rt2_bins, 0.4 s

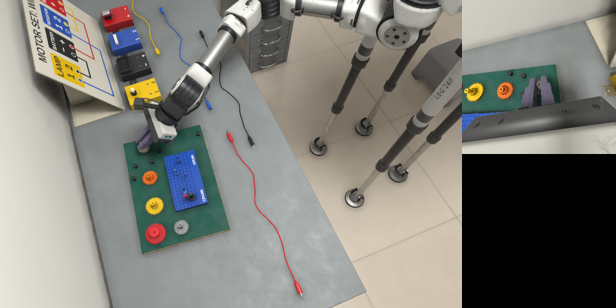R 956 -124 857, 70 -7 -71, -9 -100 1, 9. Base. Camera 938 431 1756, -19 -40 -89, -89 46 -2

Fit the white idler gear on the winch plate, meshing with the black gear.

0 115 179 157 128 128 152 254 128 128 128
